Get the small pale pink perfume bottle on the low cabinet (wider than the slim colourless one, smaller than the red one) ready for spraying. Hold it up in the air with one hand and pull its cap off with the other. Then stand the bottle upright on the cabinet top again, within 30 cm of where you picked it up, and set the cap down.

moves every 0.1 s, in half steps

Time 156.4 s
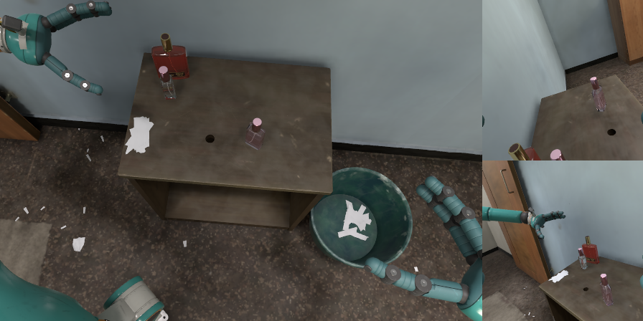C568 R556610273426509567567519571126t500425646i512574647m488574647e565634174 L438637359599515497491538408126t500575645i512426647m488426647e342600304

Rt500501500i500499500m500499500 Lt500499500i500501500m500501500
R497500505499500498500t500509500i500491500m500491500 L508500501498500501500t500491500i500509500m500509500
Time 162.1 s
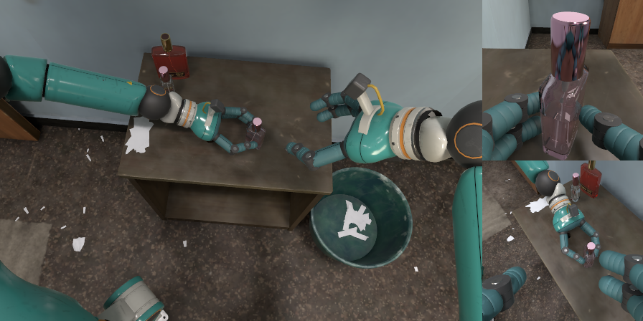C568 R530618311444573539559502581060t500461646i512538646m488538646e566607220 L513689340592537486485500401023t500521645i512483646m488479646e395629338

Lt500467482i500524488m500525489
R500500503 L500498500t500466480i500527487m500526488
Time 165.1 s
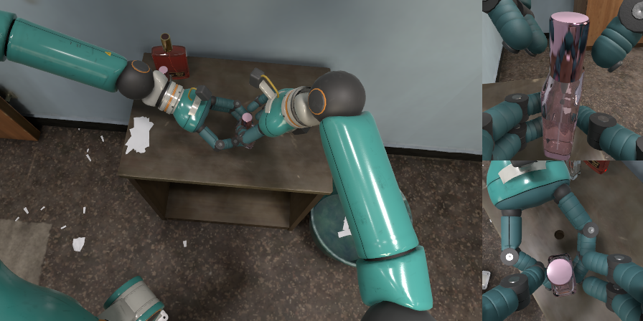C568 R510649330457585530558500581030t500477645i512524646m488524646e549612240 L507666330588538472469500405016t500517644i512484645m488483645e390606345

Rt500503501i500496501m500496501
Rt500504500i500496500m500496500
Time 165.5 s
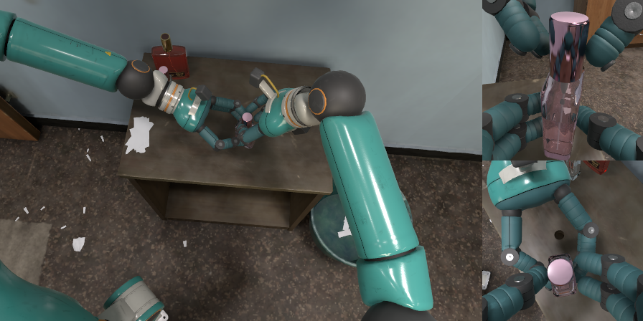C568 R510649330457585531558500581021t500481645i512519646m488519646e549612240 L507666331588538472469500405016t500517644i512484645m488483645e390606345

Ri500495500m500495500
Rt500499500i500495500m500495500
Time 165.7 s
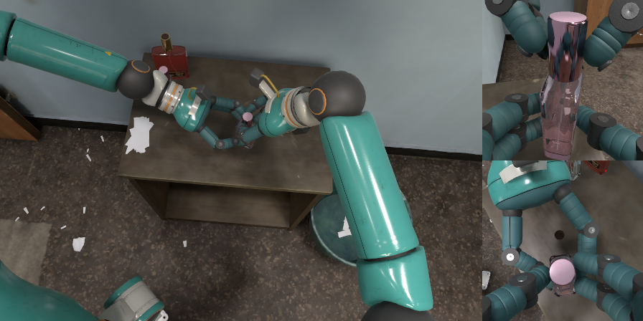C568 R510649330457585530558500582016t500482646i512516647m488516647e549612240 L507666331588538472469500405016t500517644i512484646m488483645e390606345

Ri500495500m500495500
Ri500495500m500495500
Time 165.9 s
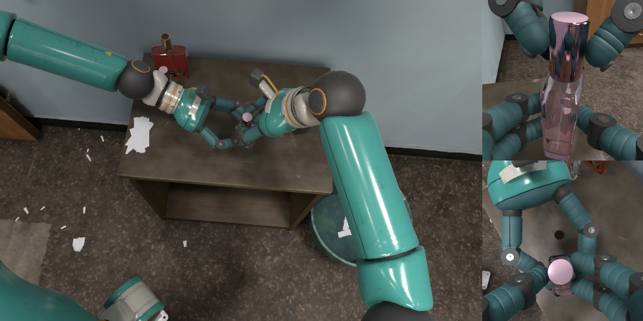C568 R510649330457585531558500581016t500480645i512514647m488513647e549612240 L507666331588538472469500405016t500517644i512484645m488483645e390606345

Ri500499500m500495500
Rm500495500
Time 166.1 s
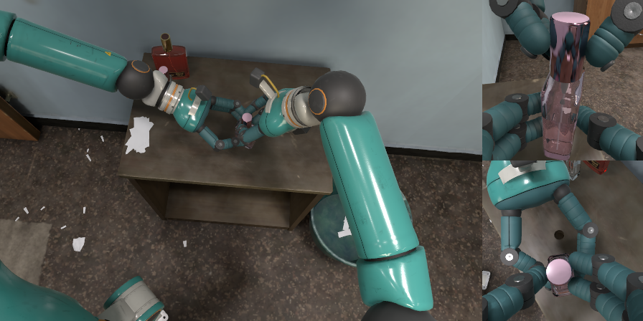C568 R510649330457585531558500581015t500480645i512513647m488511647e549612240 L507666330588538472469500405016t500517644i512484645m488483645e390606345

Rt500503499i500497499m500498499
Rt500517493i500486494m500488494
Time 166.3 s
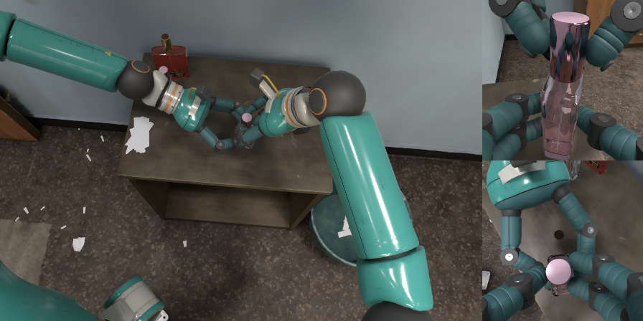C568 R510649330457585531558500581014t500481645i512512647m488511647e549612240 L507666330588538472469500405016t500517644i512484645m488483645e390606345

Rt500530485i500477489m500478488
Rt500532482i500474487m500475486
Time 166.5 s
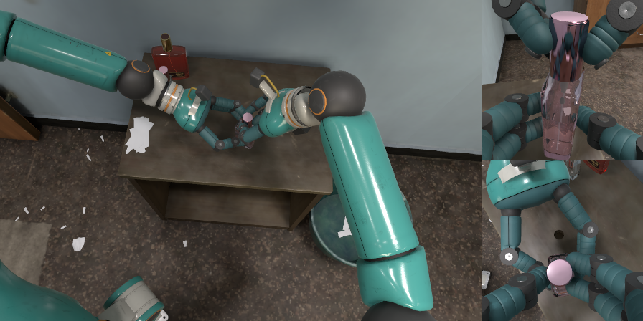C568 R510649330457585531558500581010t500483644i512511646m488510646e549612240 L507666330588538472469500405016t500517644i512484646m488483645e390606345

R497496500t500525487i500480490m500479489
R497490500t500526486i500479489m500478488
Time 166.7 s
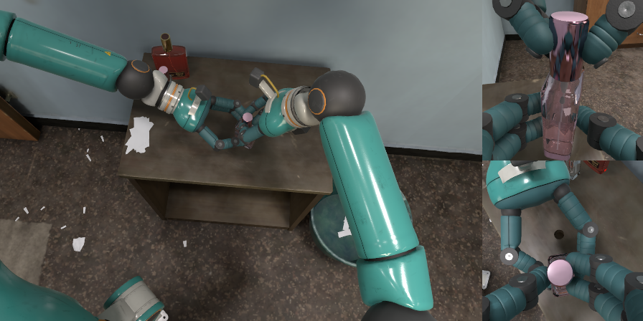C568 R510648330457585530558500581010t500483644i512511646m488510646e549612240 L507666330588537471469500405016t500517644i512484645m488483645e390606345

R498484501t500529483i500476487m500475486 L500500500t500468482i500528486
R498476501t500532481i500473486m500473485
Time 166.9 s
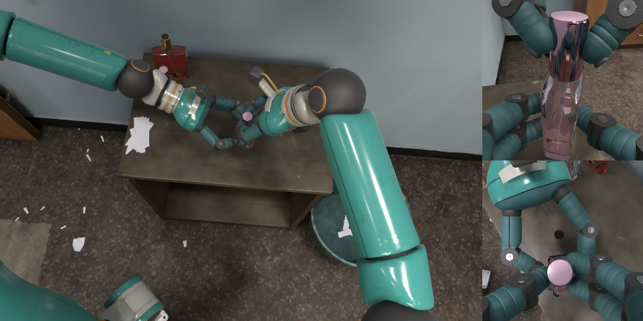C568 R510647330458585530558500581010t500484644i512511646m488510646e549611240 L507665330588537471469500405016t500517644i512484645m488483645e390606345

R498468501
R502470499t500529484i500475487m500474486
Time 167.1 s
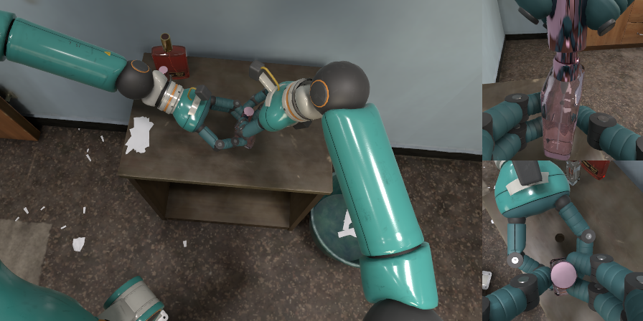C568 R509643330457585531558500582008t500485643i512511646m488510646e549609241 L507666330588538472469500405016t500517644i512484645m488483645e390606345

R502474499t500523489i500478489m500479489
R502474499t500521490i500480490m500481490
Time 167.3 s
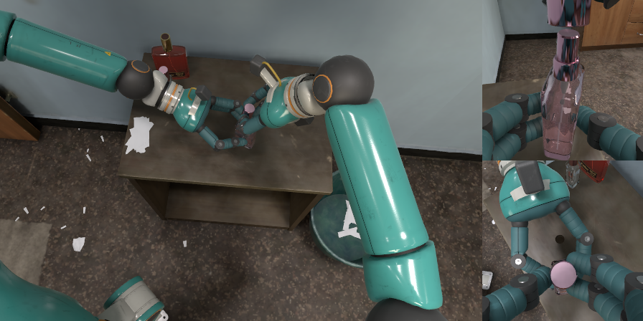C568 R509640330457585531558500582009t500484644i512511646m488510646e549608241 L507666330588538472469500405016t500517644i512484645m488483645e390606345

R500480500
R500484500
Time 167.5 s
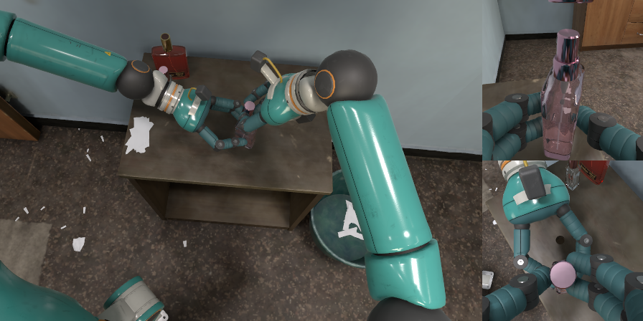C568 R509638330457585530558500582009t500484644i512511646m488510646e550607241 L507666330588538472469500405016t500517644i512484645m488483645e390606345

hold
hold
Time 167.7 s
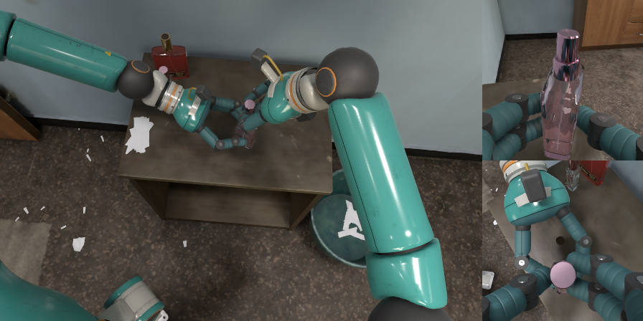C568 R509637330457585530558500582009t500484644i512511646m488510646e550606241 L507666330588538472469500405016t500517644i512484645m488483645e390606345

hold
R512504498500502500500 L490506500
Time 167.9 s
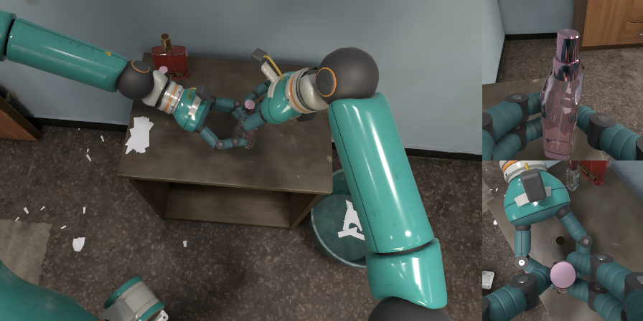C568 R510637330457585530558500581009t500484644i512511646m488510646e550606241 L506666330588537472469500405016t500517644i512484645m488483645e390606345

R523510497500504497500 L483514501500498500500
R536528494502506496500 L476532502
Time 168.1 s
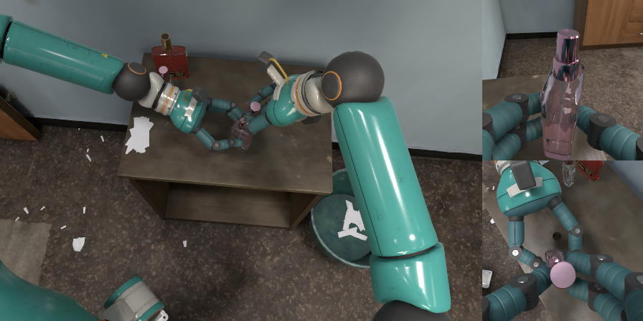C568 R513639330459585532560499580009t500484644i512511646m488510646e551607240 L504668331588538472470500405016t500517644i512484645m488483645e389607344

R545548492501506494500 L473548501500496500500
R543562493499508493500 L478554502
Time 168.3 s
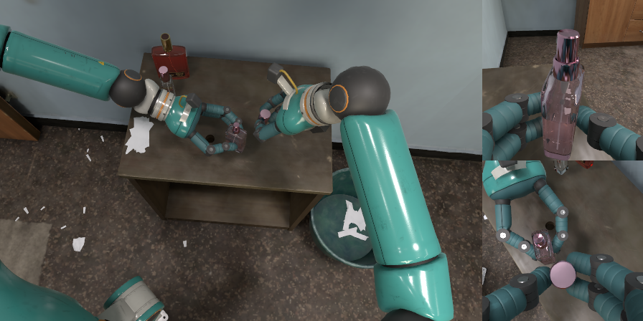C568 R518645329461586533562498579009t500484644i512511646m488510646e552609238 L501674331589538474472500404016t500517644i512484645m488483645e387611343

R533568497499508493500 L486552501500498500500
R525572496501508494500e505528483 L493546501500498500500
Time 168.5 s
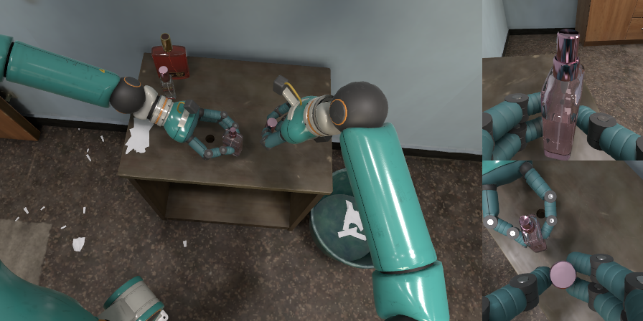C568 R521653329464587534564496577009t500484644i512511646m488510646e553612236 L500680331589538474472500404016t500517644i512484645m488483645e386615341

R520574497502508493500e503528485 L496540501
R516574497501508492500 L497536500
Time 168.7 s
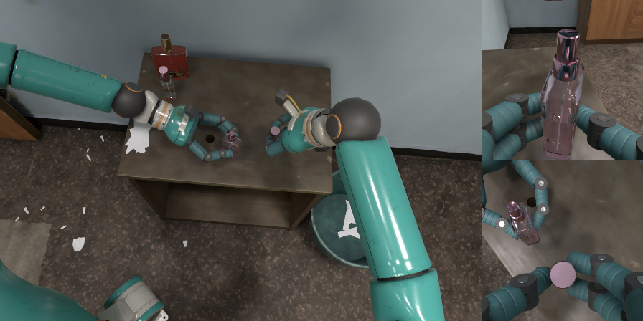C568 R524661328468588535566494575009t500484644i512511646m488510646e553615234 L500684331589537474472500404016t500517644i512484645m488483645e386618340

R510574497501508494500 L497530500
R507568499500506497500 L500524500
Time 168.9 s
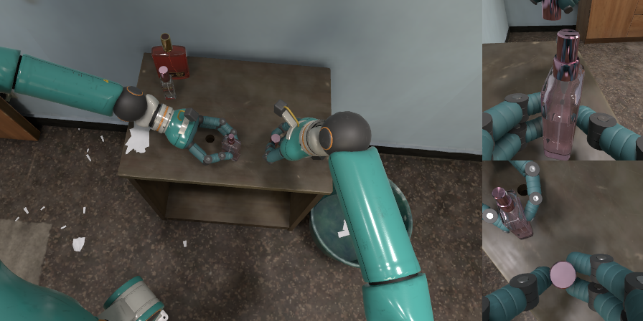C568 R525669328470588536568493573009t500484644i512511646m488510646e552619233 L499687331589538475473500404016t500517644i512484645m488483645e387621339

R506564498500504497500t500521491i500479489m500480490 L500518500
R504558499 L500510500
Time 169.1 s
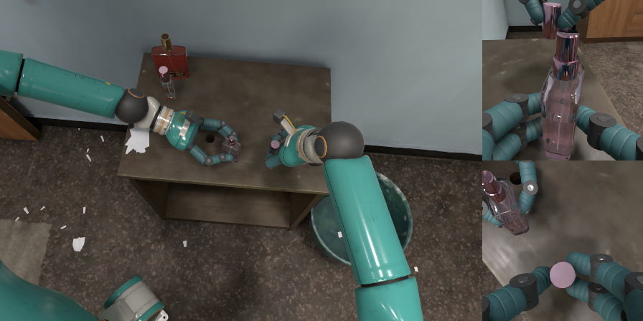C568 R526676328472589537569492572009t500484644i512511646m488509646e551622232 L500689331589537474472500404016t500517644i512484645m488483645e387623339

R504554499 L498508501
R503548500
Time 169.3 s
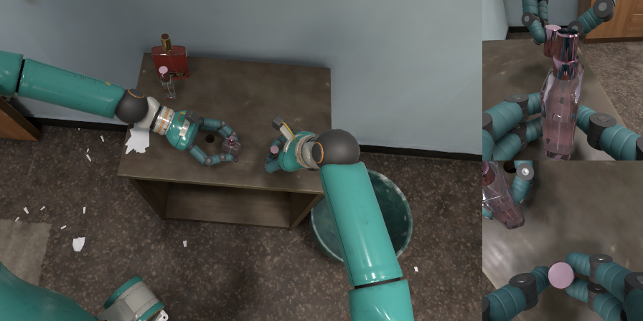C568 R526682328472589537569492572009t500483644i512510646m488509646e549625232 L500689331589537474472500404016t500517644i512484645m488483645e387623339

R501542502 Lt500476488i500522490m500519492
R502536499 Lt500491497i500508497m500507498
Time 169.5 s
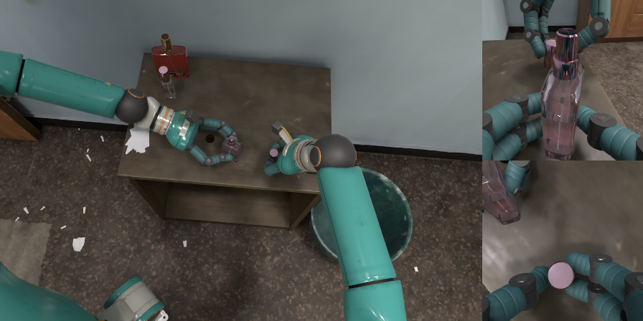C568 R526686328472589537569492572009t500483644i512510646m488509646e548627232 L500689331589537474472500404017t500517644i512484646m488483645e387623339

R500530500 Lt500501500i500499500m500499500
R501524502 Lt500502500i500498500m500498500
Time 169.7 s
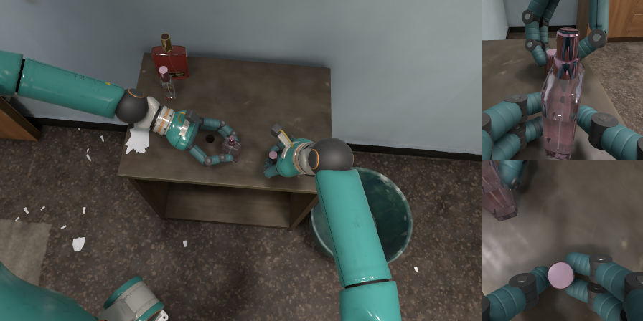C568 R526689328472589537569492572009t500483644i512510646m488509646e547629232 L499689331589537474472500404020t500519644i512483646m488481645e387623339

R500518500 L500504500t500503500i500497500m500497500
R500512500 Lt500503500i500496500m500496500
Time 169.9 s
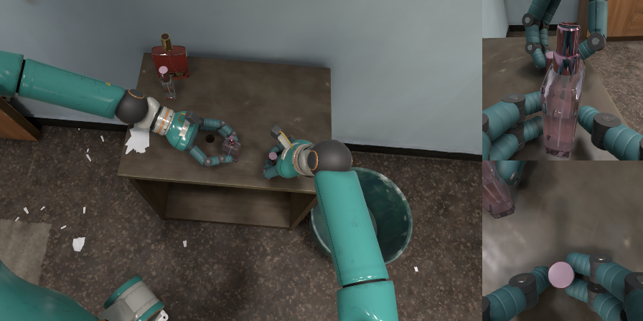C568 R526690328472589537569492572009t500483644i512511646m488509646e546629232 L499689331589538474472500404023t500521644i512481646m488480645e387623339

R500510500t500524488m500480489 Lt500513501i500487501m500487501
Rt500527486i500477488m500478488 Lt500521501i500479501m500480501
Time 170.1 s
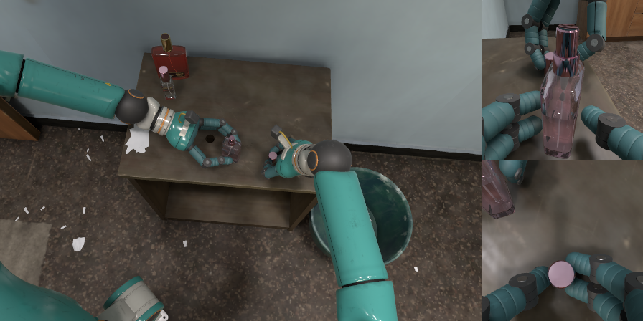C568 R526691328472589537569492572009t500483644i512511646m488509646e546629233 L499689331589538475472500404037t500528645i512474646m488473646e387623339

Rt500530483i500474486m500475486 Lt500523501i500476501m500478501
Rt500531482i500473485m500474485 Lt500516500i500483500m500484500
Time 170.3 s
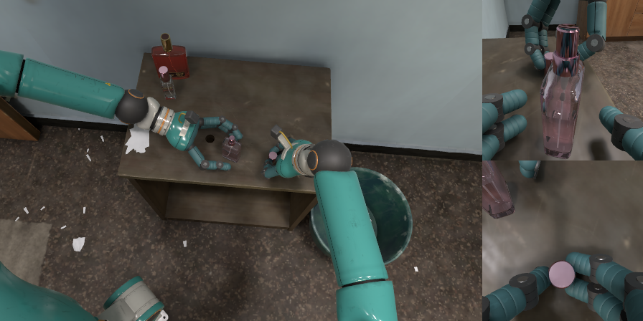C568 R526691328472589537569492572009t500484644i512511646m488509646e546629233 L499689331589538475473500404066t500542646i512459647m488459647e387623339

hold
hold
